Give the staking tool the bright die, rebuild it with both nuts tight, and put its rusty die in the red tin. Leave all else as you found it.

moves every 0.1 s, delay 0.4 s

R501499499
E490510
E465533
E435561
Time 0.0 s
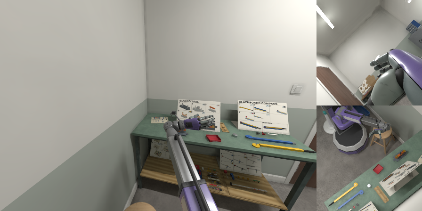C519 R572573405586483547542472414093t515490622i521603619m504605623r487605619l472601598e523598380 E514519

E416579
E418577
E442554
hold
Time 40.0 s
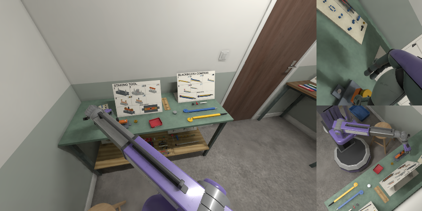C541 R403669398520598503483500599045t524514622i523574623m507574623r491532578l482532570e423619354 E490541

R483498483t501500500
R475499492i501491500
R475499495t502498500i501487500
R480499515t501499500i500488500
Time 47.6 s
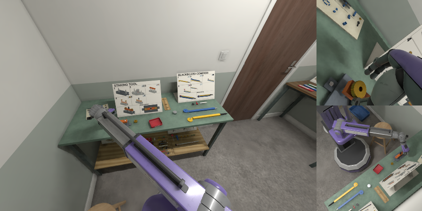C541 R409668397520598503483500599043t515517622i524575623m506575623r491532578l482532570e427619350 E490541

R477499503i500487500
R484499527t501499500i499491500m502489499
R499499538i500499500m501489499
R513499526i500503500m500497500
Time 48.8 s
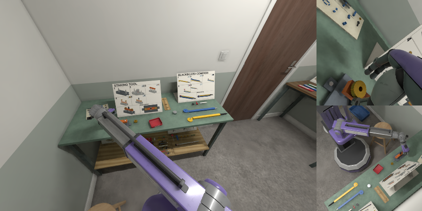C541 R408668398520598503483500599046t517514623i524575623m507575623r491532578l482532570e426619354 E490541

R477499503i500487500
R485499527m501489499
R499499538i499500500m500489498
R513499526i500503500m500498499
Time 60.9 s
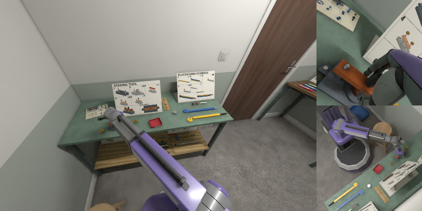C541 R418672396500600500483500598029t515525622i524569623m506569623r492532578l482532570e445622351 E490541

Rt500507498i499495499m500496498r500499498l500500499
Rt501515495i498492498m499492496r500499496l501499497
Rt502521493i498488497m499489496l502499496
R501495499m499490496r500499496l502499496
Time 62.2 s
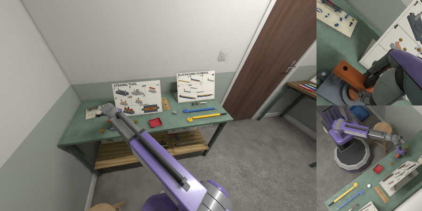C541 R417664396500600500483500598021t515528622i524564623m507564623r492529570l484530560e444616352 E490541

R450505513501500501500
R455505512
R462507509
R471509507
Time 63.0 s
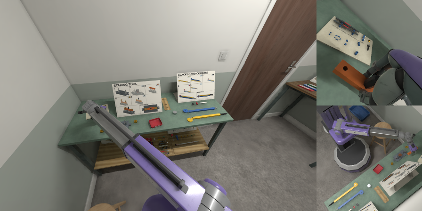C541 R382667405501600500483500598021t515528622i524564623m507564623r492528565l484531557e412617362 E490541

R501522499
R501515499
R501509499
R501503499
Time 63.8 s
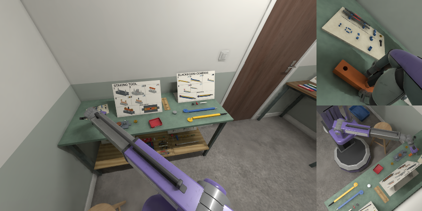C541 R378683406500600500483500598021t515528622i524564623m507564623r492528565l484531557e407631364 E490541

R501498499t500499500i499500500m501500500r500500499
R501496499i500501500m500501500r499500500
R501489499t500499500r499500500
R501480500i500501500m500501500r500500499
R501469500t500498500i500502500m500502500r500500499
R501463500t500495500i500507500m500507500r500500503l500499504
R501463499t500493500i500509500m500509500l499500508
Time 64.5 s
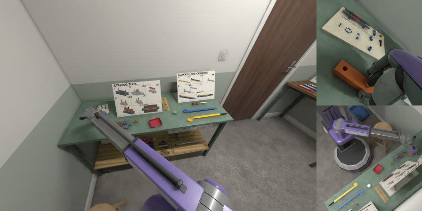C541 R379681406500600500483500598025t515526622i524566623m507566623r492528566l484531557e407630364 E490541

R501469499t500495500r499502506l499500506
R501482499r499502506l500501504
R501492500r500501505l500502507
Rm499500500r500501504
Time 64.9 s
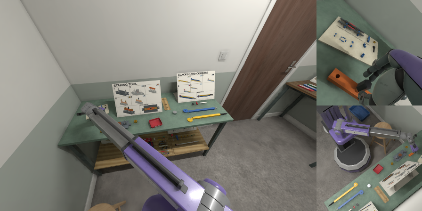C541 R379668406500600500483500598035t515522622i524572623m507572623r492528569l483530560e407619364 E490541

Rr500501503l500501505
Rr500501502
Rt500499500i500502500
Rt500493502i499509500m499491496
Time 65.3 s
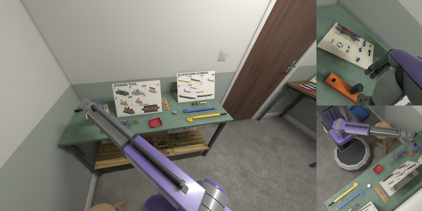C541 R379664406500600500483500598041t515520622i524575623m507576623r492530576l482532568e407615364 E490541

Rt500483502i496518498m499476487l500501501
Rt500475500i495523496m500469478
Rt500478499i494519496m501472470
Rt500486498i495511497m501485481
Rm501494490
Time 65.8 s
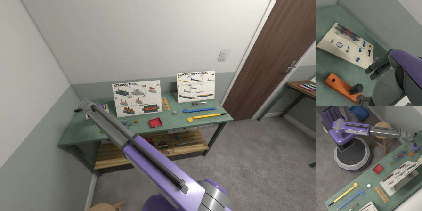C541 R379664406500600500483500598047t515513623i523584623m505565619r492531578l482532570e407615364 E490541

Rm500497494
hold
R503499498501502501500t500503500i500497501m500499496
R508498497502506504500t500507500i500494502
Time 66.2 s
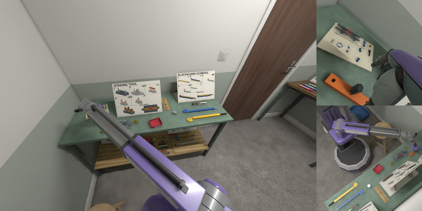C541 R379664406500600500483500598064t515491622i516603619m506538593r492531578l482532570e407615364 E490541

R515498495504512507500t500510500i500491503
R521497493506518510500t500511500i500490503
R526498491507523512500t500511500i500490502
R531498490508527514500t500511500i500490502
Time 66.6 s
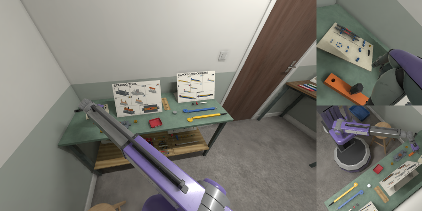C541 R380664406498600501486498599060t515494622i516601619m506536587r492531578l482532570e408615363 E490541

R533498489509529515500t500510500i500489501
R533498488510530516500t500507500i500490501
R532498488510530516500t500506500i499496500
R532498489510530515500t500504500i499496500
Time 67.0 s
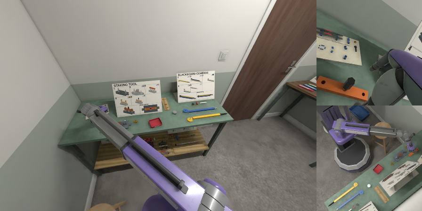C541 R389663404484598513517490598040t515507622i516588622m506536587r492531578l482532570e416618354 E490541

R531499489509529515500t500504500i500499500
R531499489509530515500t500499500
R530499489509529515500t500501500i500499500
R527499490509527513500t500501500
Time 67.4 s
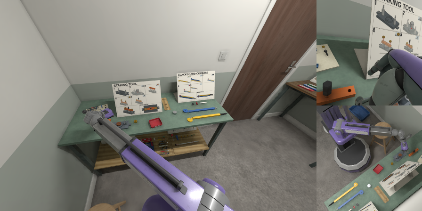C541 R399663400473591532552486584029t515515622i515580623m506536587r492531578l482532570e421622345 E490541

R524502492507523511500
R519504493506519510500
R515510495504514507500
R509517497502509504500
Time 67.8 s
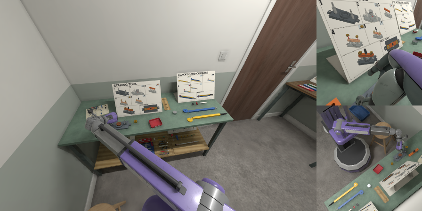C541 R412662396473578557585492552025t515517622i515578623m506536587r492531578l482532570e425626337 E490541

R505524499501505502500
R502528499
R501527499
R501521500t500503499m500500499
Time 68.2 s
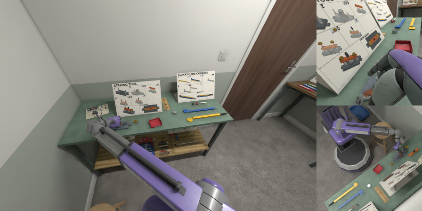C541 R418666395477571567594499533025t515518622i515578623m506536587r492531578l482532570e425631336 E490541

R501513500t500499500i500503500m500499500
Rt499500500i499500500m500499500
Rt500499500m500500501
Ri500501500
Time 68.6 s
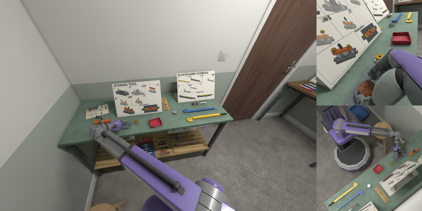C541 R419676395478570567595500531024t515518622i515578623m506536587r492531578l482532570e425640336 E490541

Rm500501500
hold
Ri500504500
Rt500508499i500496500m500499497r500499498l501500499
Rt500499500i500503500m500499500r499500500l500500501
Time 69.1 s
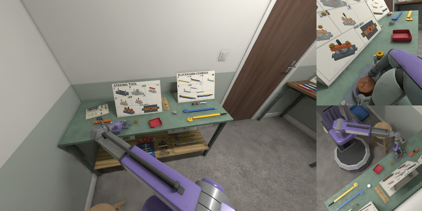C541 R419678395478571567595500531025t515518622i515580623m506537587r492531578l482532570e425641336 E490541

Rt500502500i500499500
Rt500502501i500499500m500500501l500500501
Rt500502501i500498500
Rt500503500
Rt500504500i500499500
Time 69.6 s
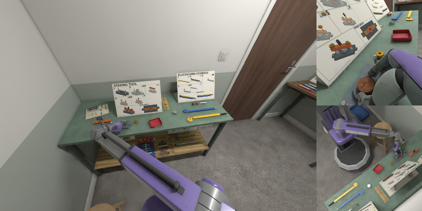C541 R419678395478571567595500531022t515521622i515580623m506536586r491531578l482532570e425641336 E490541

hold
Rt500499500i500499500
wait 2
Ri500499500
hold
Rt500504499i500501500
Rt500511498i500494500m500499497r501499497l501500498
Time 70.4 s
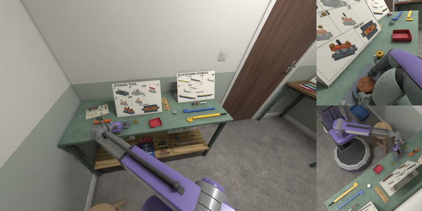C541 R419678395478571567595500531019t515523622i515577623m506536587r491531578l481532570e425641336 E490541

Rt500502500i500502500m500501500r501500500l501500500
Rt500498500i500501500m500501501
Rt500502499i500491499
Rt501510497i501482498m500499498r500499497l501500499
Rt502518495i502477496m500498496r500499496l501499496
Rt502520494i503478496m500498496r500499496l502499496
R501493500m500498496r500499496l502499496
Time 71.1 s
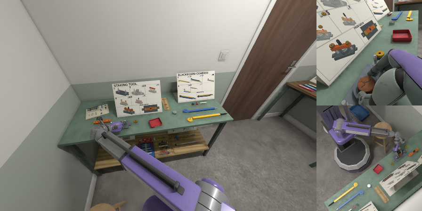C541 R419678395478571567595500531019t515523622i516577623m506537586r492531578l482532570e425641336 E490541

R501485500i502480496m500498496r500499496l501499496
R501475499m500499496r500499496l501499496
R501469499m500499496r500499496l501499496
R503468499m500499496r500499496l501500497
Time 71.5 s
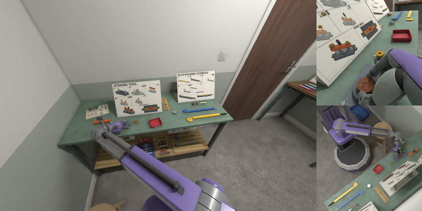C541 R419678395478571567595500531014t515524622i516571623m506535583r492530575l483531566e425641336 E490541

R506472500m500499496r500499496
R514480501m500499496r500499496l500500498
R523490502m500499496r500499496l500501498
R534499503m500499496
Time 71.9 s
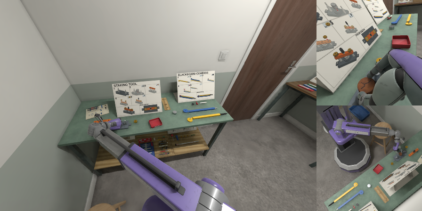C541 R419668395478571567595500531013t515524622i515571623m507533578r492529570l484530561e425634336 E490541

R542506504
R549509504m500500497r499501498l500501499
R552510504
R553511504
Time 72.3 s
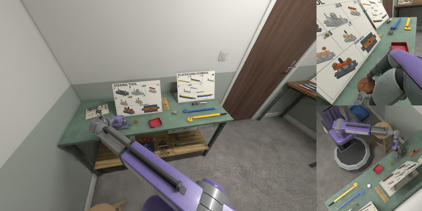C541 R427662395478571567595500531013t515524622i515571623m507532573r493528566l484531558e433628336 E490541

R552511505t501519494r500501498
R547511504
R541510503
R532512502
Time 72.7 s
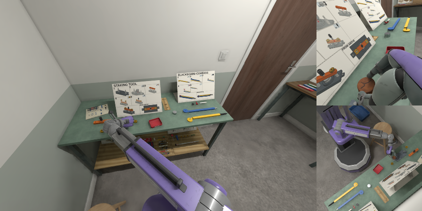C541 R447667397478571567595500532012t515524622i515571623m507532570r492529565l483531556e452632336 E490541

R525514502
R515517501
R507518500
R502516499
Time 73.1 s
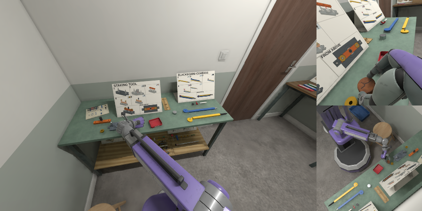C541 R463672399478571567595500532012t515524622i515571623m507532570r492529564l483532556e466636336 E490541

R501512499
R501506499
hold
R501500500
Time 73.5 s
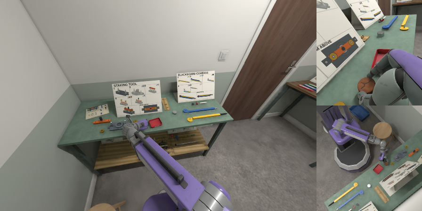C541 R467678399478571567595500531012t515524622i515571623m507532570r492529564l483532556e469640336 E490541

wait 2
Rt501511497i502489498
R500499500t500501500i500499500r500500499
R500498500t500499500i500501500r500500501
Rr499500500
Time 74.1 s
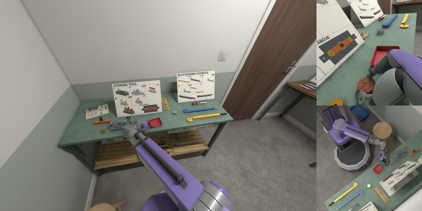C541 R467681399478571567595500531013t515524622i515571623m507532570r492529564l483532556e469643336 E490541

R501498500t500499500i500500499r500500499
R501496500t500499500i500501500r500500499
R501490499t500495500i500504500m500500501r500500501l500500501
R501483499t500493500i500507500m500500503r500500503l500500502
R502478500t500495500m500502510r499501509l500500505
R503477501i500503500m500501507l500500507
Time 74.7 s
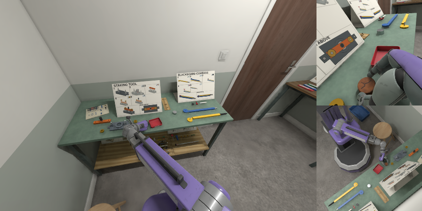C541 R467680399478571567595500531016t515522622i515573623m507532570r492529565l483532556e469643336 E490541

R511481504500501500500m500503509r499502509l500500510
R521487508500502500500m500501503l499501509
R534493513500503500500m500501503l500500505
R543496517501503500500m500501503l500501502
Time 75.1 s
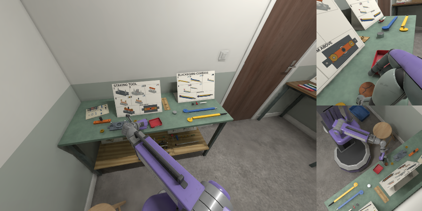C541 R467674399478571567595500531025t514516622i515580623m507533576r492529570l483531560e469636336 E490541

R550499519501504500500l500501502
R553501520500504500500m499501503
R553501521500504500500m499501503
R554501521500504500500
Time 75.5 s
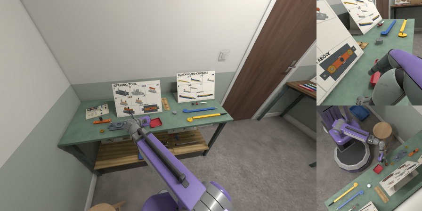C541 R477669403480571567596500528027t514516622i515580623m507534581r491531578l482532569e478634340 E490541

R554501520501505500500i500499500m500501502
R553501520501505500500
R552501520501504499500
R549501519500504499500
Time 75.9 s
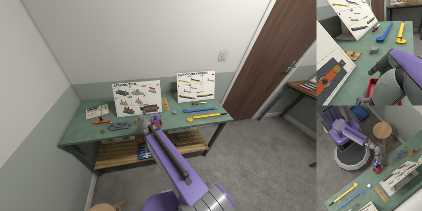C541 R497670412483571568597500524027t514516622i515580623m506535585r491531578l482532570e493634347 E490541

R543501516500504500500
R537501514
R530501511500502500500
R523500508500502499500
